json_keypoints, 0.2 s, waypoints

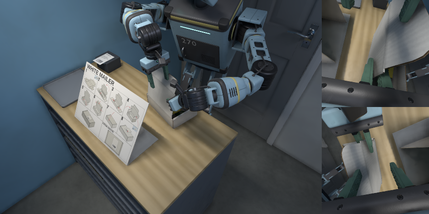R 564 32 257, -4 16 -99, 93 -36 -10, 65. L 556 85 167, -35 -71 -61, -92 38 8, 11. Base. Camera 1184 434 836, -60 -38 -71, -53 85 -2
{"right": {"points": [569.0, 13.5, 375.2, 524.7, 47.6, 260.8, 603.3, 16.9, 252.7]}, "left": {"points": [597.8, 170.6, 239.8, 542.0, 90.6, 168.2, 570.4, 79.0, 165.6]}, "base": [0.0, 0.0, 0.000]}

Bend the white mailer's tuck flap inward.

{"right": {"points": [568.7, 14.1, 371.0, 523.8, 47.3, 256.6, 603.2, 16.7, 248.4]}, "left": {"points": [598.9, 169.9, 234.5, 546.0, 89.0, 162.2, 569.7, 79.8, 159.8]}, "base": [-0.1, 0.1, 0.000]}
